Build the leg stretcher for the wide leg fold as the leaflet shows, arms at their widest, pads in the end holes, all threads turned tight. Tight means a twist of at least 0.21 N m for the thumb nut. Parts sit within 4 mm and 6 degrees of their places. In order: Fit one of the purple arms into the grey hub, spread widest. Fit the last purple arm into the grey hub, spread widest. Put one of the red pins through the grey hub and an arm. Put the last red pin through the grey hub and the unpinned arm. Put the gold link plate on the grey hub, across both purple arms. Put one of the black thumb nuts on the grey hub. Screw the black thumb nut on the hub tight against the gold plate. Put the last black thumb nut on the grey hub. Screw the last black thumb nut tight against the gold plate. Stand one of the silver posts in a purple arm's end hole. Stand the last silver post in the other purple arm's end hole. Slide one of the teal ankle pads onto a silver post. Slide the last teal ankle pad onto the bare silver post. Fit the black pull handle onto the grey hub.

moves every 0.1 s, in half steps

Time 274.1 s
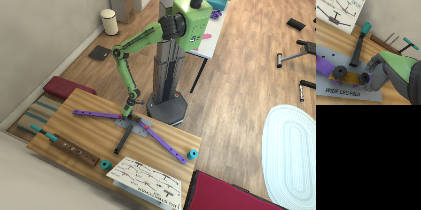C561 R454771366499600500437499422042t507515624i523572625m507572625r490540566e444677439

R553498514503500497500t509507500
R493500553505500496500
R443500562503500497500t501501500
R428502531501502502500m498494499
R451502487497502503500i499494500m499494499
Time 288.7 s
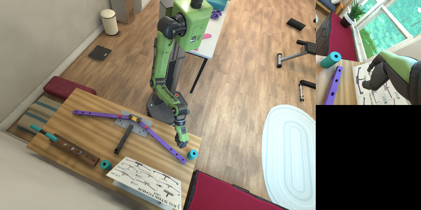C561 R540726305477592468547482414020t515522624i515571625m506543574r490540566e506706403

hold
R501500502500500500500
hold
hold
R500500500 B500500505
B500500513
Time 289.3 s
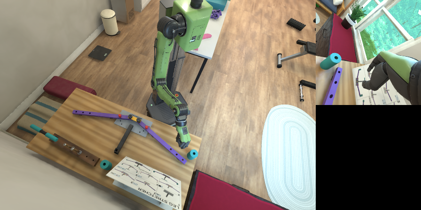C561 R541726305477592467548482414020t515522624i515571625m506543574r490540566e507706403

B500500524
R502500499 B500500534
B500500544
B500500552
R503498501 B500500559
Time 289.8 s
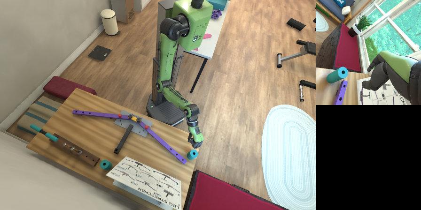C561 R560726305481592465557482420020t515522624i515571625m506543574r490540566e517706398

B500500566
R503500501500498500500 B500500572
B500500577
R502500499 B500500580
B500500583
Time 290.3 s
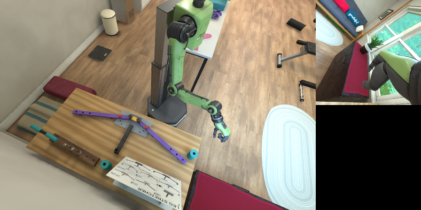C561 R603726315490592461576482437020t515522624i515571625m506543574r490540566e538706394

R501498502500500500500 B500500584
R501500502 B500500585
B500500584
B500500582
B500500578
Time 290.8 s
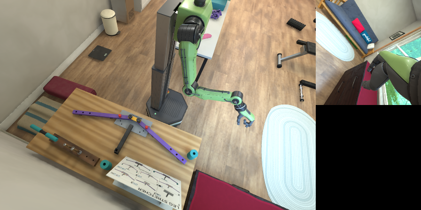C561 R653726342503592460592482466020t515522624i515571625m506543574r490540566e563706395

B500500573
B500500567
B500500561
R498500501 B500500554
R497500499 B501500545
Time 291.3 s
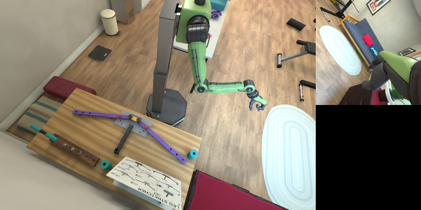C561 R681726371513592462598482488020t515522624i515571625m506543574r490540566e582706402

B501500536
B500500527
B499500517
R497498499
B495500501
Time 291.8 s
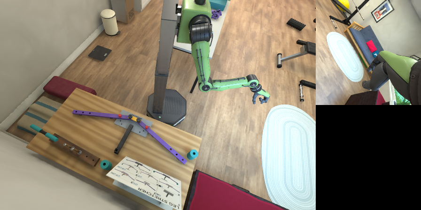C561 R690726383516592463598482497020t515522624i515571625m506543574r490540566e588706405

B486500499
B475500499
B464500499
B455500499
B447500499
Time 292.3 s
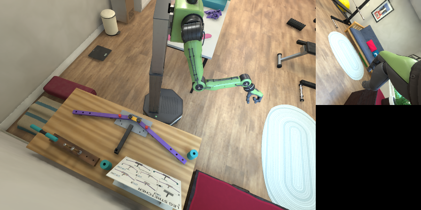C561 R676726384516592463598482497020t515522624i515571625m506543574r490540566e574706406

R498498501500500500500 B440500500
B435500500
B432500500
B430500499
B429500500
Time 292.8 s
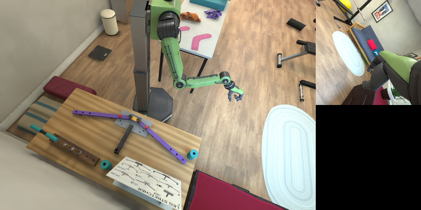C561 R642726387516592463598482496020t515522624i515571625m506543574r490540566e540706409

B430500500
B433500500
B438500499
B445500500
R502502499 B452500500
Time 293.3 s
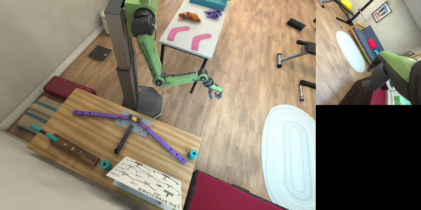C561 R608725390516592463598482496020t515522624i515571625m506543574r490540566e507706412

B461500500
B470500500
B481500500
B491500500
B499500497
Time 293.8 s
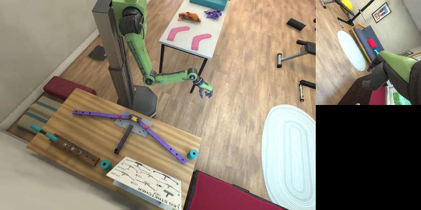C561 R593725391516591463598481496020t515522624i515571625m506543574r490540566e493706413

B501500492
B500500484
B500500476
B500500469
R497500499 B500500463
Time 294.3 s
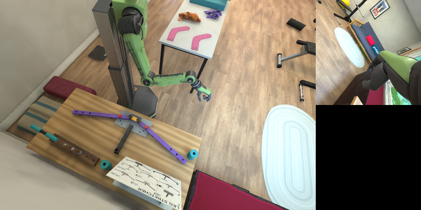C561 R588726382513592462598482490020t515522624i515571625m506543574r490540566e488706411

B500500457
R499500498 B500500451
B500500445
B500500439
B500500434
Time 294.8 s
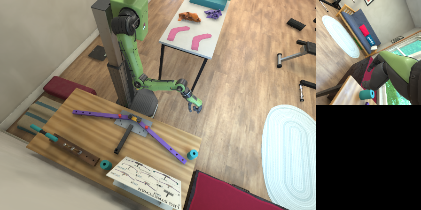C561 R567726359506591460594482472020t515522624i515571625m506543574r490540566e474706405

R500500500 B500500430
B500500426
B500500422
R497500499 B500500418
B500500416
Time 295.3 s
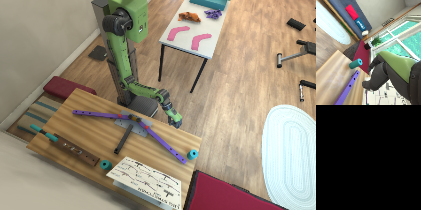C561 R528726332495591460583482448020t515522624i515571625m506543574r490540566e451706402

B500500414
B500500413
R500498500500500500500 B500500412
B500500411
B500500411
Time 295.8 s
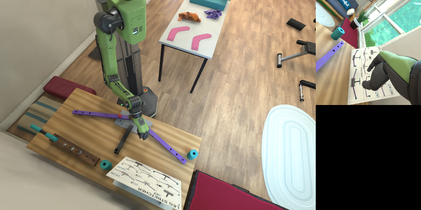C561 R482726316484591463565482426020t515522624i515571625m506543574r490540566e425706406

B500500412
B500500414
B500500416
B500500419
B500500422
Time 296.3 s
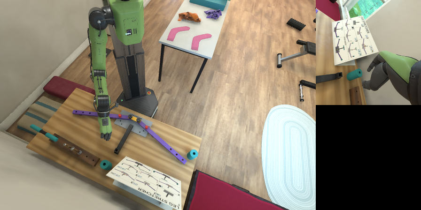C561 R424726316472591471537482409020t515522624i515571625m506543574r490540566e402706417

B500500425
B500500430
R501500502 B500500434
B500500439
B500500445
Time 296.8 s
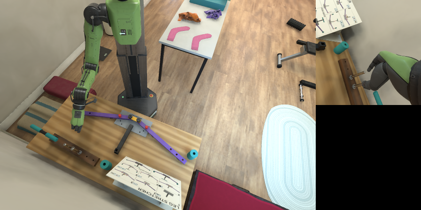C561 R382726328466592478513482403020t515522624i515571625m506543574r490540566e387706431

B500500451
R501500497 B500500457
B500500463
B500500470
B500500477
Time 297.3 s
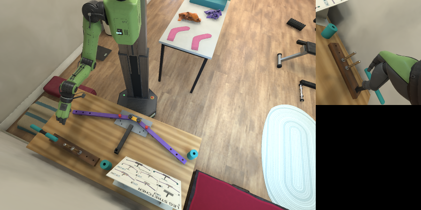C561 R361726339463592483499482402020t515522624i515571625m506543574r490540566e380706441

R502498499 B500500484
R502498499500500500500 B500500491
hold
hold
hold
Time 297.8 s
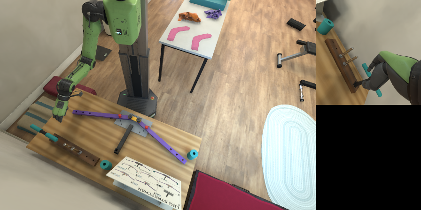C561 R355726342463592485495482402020t515522624i515571625m506543574r490540566e379706444

R500502500
R500512500e500512500
R500526500e500528500
R500540500e500542500
R500550500e501546502
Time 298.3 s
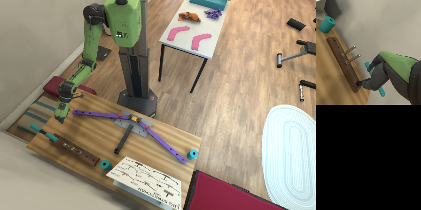C561 R355732342463592485495482402020t515522624i515571625m506543574r490540566e379711443

R500556500e501546504
R502552499e503544501
R500544500e500544500
R500544500e500544500
R500544500e498544501
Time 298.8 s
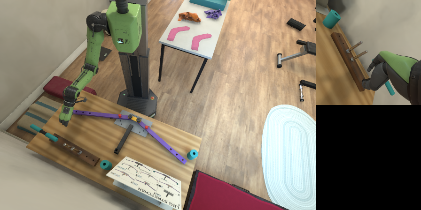C561 R355745342463592485495482402020t515522624i515571625m506543574r490540566e379722444

R501544502e500544500
R501542502e500544500
R500544500e500544500
R500542500e500544500
R500534500e499542498
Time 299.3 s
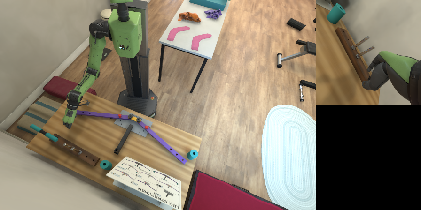C561 R355755342463592485495482402020t515522624i515571625m506543574r490540566e379734444

R502522499e499532496
hold
hold
R500498500
hold
hold
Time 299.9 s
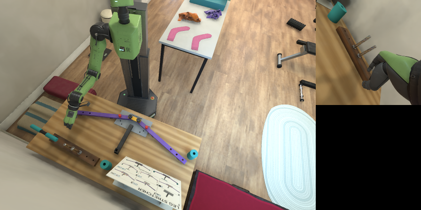C561 R356758342463592485495482402020t515522624i515571625m506543574r490540566e379738443

R511490484501494504500
R527476461503486508500
R544460437504476511500
R555450420506468517500
R562444409505462521500
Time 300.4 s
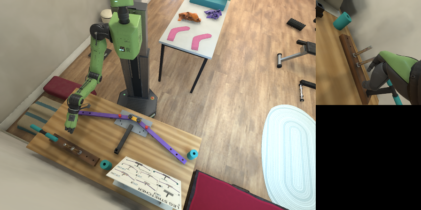C561 R363751331458589481512485402020t515522624i515571625m506543574r490540566e385735432

R563446407505460521500
R562452407506460523500
R556460409506462525500
R539482423507468521500
R524502441506478517500
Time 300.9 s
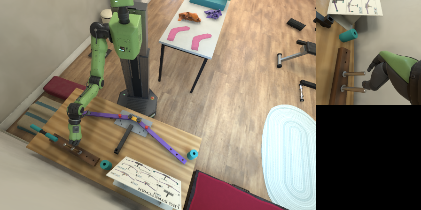C561 R377739307449581471546497411020t515522624i515571625m506543574r490540566e396721411

R507518466503488509500
R496522482
R494518494
hold
hold
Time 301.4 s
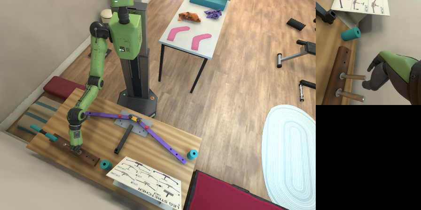C561 R377743302447579469550500414020t515522624i515571625m506543574r490540566e396717407

hold
hold
R497514497
R494528494500502500500
R490536491
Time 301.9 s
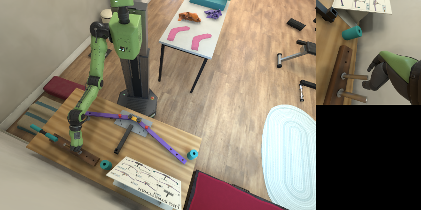C561 R376747301447579469550500413020t515522624i515571625m506543574r490540566e396717407

R489536491500502500500
R489534493500502500500
R489528493
R494516496
hold
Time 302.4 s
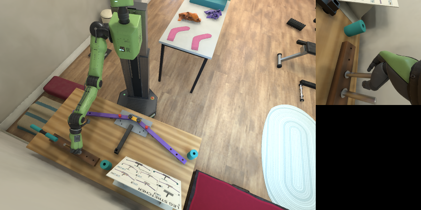C561 R373754300446579470549500413020t515522624i515571625m506543574r490540566e395716406

hold
hold
Rt500504500i500496500
Rt500505500i500495500
Ri500495500
Rt500504500i500495500
